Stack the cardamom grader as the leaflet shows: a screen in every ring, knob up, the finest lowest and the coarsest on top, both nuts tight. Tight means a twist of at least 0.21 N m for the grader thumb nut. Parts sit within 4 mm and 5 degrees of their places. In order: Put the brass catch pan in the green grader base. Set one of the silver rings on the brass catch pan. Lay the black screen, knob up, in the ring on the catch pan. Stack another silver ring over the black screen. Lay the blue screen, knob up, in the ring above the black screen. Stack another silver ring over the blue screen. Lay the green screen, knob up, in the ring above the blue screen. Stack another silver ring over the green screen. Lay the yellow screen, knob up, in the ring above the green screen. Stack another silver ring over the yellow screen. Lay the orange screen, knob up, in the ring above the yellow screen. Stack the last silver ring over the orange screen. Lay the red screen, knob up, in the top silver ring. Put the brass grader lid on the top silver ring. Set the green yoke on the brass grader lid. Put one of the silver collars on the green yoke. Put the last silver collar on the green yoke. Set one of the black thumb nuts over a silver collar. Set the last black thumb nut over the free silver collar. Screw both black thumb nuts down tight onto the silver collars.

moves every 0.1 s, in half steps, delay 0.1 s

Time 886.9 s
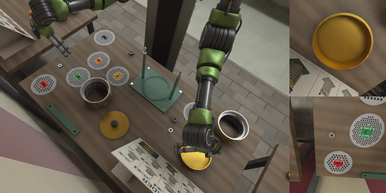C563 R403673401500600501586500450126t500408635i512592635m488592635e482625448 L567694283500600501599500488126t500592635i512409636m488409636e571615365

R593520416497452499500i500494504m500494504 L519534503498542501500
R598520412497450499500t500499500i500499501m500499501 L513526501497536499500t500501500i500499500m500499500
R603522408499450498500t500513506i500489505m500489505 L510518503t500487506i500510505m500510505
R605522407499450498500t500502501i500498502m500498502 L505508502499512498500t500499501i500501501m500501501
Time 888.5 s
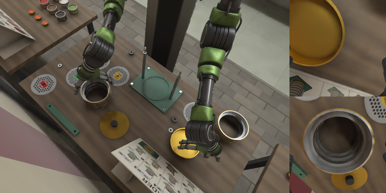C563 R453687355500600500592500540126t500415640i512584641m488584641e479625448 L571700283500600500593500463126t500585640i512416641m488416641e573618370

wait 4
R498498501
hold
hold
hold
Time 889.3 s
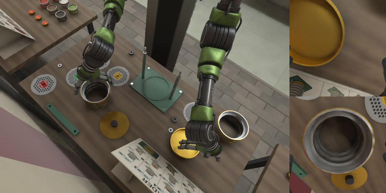C563 R453687355500600500592500540126t500415640i512584641m488584641e479625448 L571700283500600500593500463126t500585640i512416641m488416641e573618370

L487492516
L474486530
L459486547
L453492554
L453502554
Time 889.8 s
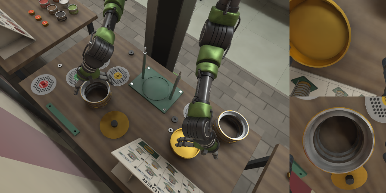C563 R453687355500600500592500540126t500415640i512584641m488584641e479625448 L567699287500600500593500463126t500585640i512416641m488416641e573619374

L459510547
L474512532
R501500502 L485506517
hold
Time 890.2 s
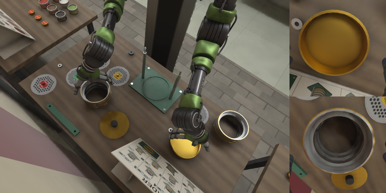C563 R453687355500600500592500540126t500415640i512584641m488584641e479625448 L560700294500600500593500463126t500585640i512416641m488416641e572621379

L499500503
hold
hold
L501510502
L501522502
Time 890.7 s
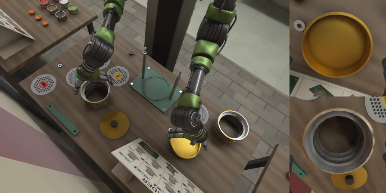C563 R453687355500600500592500540126t500415640i512584641m488584641e479625448 L559700295500600500593500463126t500585640i512416641m488416641e572621380

L501532502
L501536502
L501532502
L501524502t500494504i500505503m500505503
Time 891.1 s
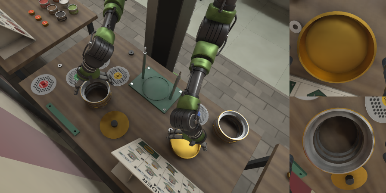C563 R453687355500600500592500540126t500415640i512584641m488584641e479625448 L559704295500600500593500463126t500585640i512416641m488416641e572620378

L501516502t500493504i500506503m500506503
Lt500492504i500506503m500506503
Lt500492503i500505503m500505503
L501500502t500496502i500501501m500501501
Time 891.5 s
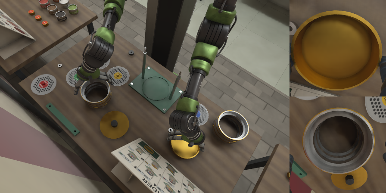C563 R453687355500600500592500540126t500415640i512584641m488584641e479625448 L560708295500600500593500463126t500579643i512421643m488421643e571620377

Lt500490504i500506503m500506503
Lt500483506i500513504m500513504
Lt500481506i500515505m500515505
Lt500481506i500515505m500515505
L501498502t500481506
L501492502
L501484502
L499472503498502501500
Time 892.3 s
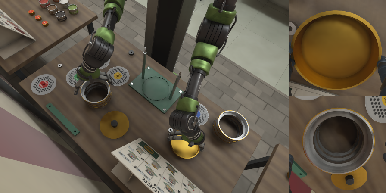C563 R453687355500600500592500540126t500415640i512584641m488584641e479625448 L560708295500600500593500463126t500576645i512422644m488422644e571620377

L491460510498508501500
L478454520500516500500
L459450536501524502500
L442454554500532500500
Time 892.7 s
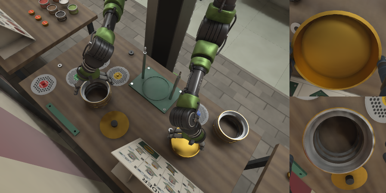C563 R453687355500600500592500540126t500415640i512584641m488584641e479625448 L558703296500600500592500460126t500576645i512422644m488422644e572621381

L426460572500538500500
L414466585500542500500
L408472596500546500500
L404476604500548500500
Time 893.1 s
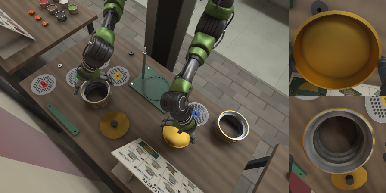C563 R453687355500600500592500540126t500415640i512584641m488584641e479625448 L547696306500600500582500442126t500576645i512422644m488422644e574624391

L406482612500550500500
L410484617500550500500
L418488620500550500500
L427492623500550500500
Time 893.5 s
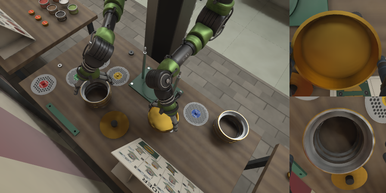C563 R453687355500600500592500540126t500415640i512584641m488584641e479625448 L531693324501600499563499422126t500576645i512422644m488422644e578625401

L445496624501550502500
L464500623503550501500
L489504619503550503500
L510508613505550502500
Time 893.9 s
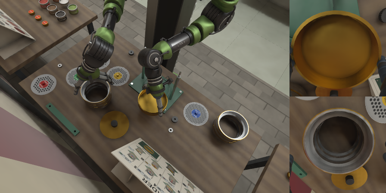C563 R453687355500600500592500540126t500415640i512584641m488584641e479625448 L522692341501600499542498409126t500576645i512422644m488422644e585625408

L527514603505548502500
L538518592503546501500
L541522578501540502500
L538522562498532501500
